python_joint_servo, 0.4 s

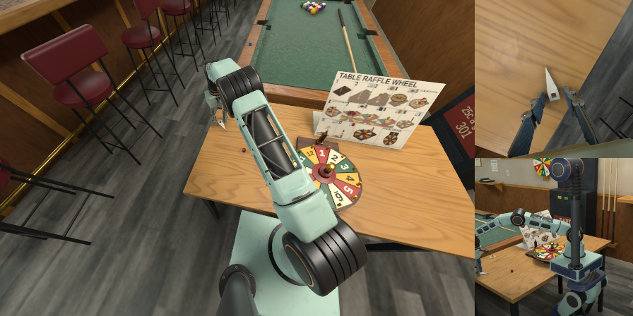R joints -41 67 -12 51 12 64 -12, 573 392 22, 0 -1 -100, -68 74 0, 44. Torso joints 340. Base. Camera -15 150 661, 50 12 -86, 24 -97 0
arm.servo_j([-0.714, 1.165, -0.207, 0.882, 0.207, 1.114, -0.202])
arm.gripper.move(0.044)
torso.move(0.340)
base.move(0.000, 0.000, 0.000)

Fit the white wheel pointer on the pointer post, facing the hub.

arm.servo_j([-0.714, 1.159, -0.205, 0.891, 0.207, 1.109, -0.204])
arm.gripper.move(0.034)
